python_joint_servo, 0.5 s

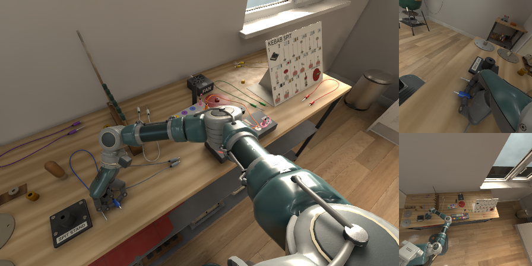R joints 67 19 -89 76 112 -68 -48, 438 81 1, -35 -8 -93, -20 98 -1, 1, tips 18 34 106, 19 56 108, 7 44 64, -10 41 58, -21 40 52. Torso joints 637. Base. Camera 121 -41 595, 56 -33 -76, -51 -86 0
arm.servo_j([1.165, 0.335, -1.548, 1.330, 1.949, -1.184, -0.843])
arm.gripper.move(0.001)
arm.move_thumb(0.018, 0.034, 0.106)
arm.move_index(0.019, 0.056, 0.108)
arm.move_middle(0.007, 0.044, 0.064)
arm.move_ring(-0.010, 0.041, 0.058)
arm.move_little(-0.021, 0.040, 0.052)
torso.move(0.637)
base.move(0.000, 0.000, 0.000)

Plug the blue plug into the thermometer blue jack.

arm.servo_j([1.212, 0.447, -1.494, 1.557, 1.957, -1.138, -0.682])
arm.gripper.move(0.000)
arm.move_thumb(0.018, 0.040, 0.104)
arm.move_index(0.020, 0.050, 0.105)
arm.move_middle(0.007, 0.044, 0.063)
arm.move_ring(-0.010, 0.042, 0.056)
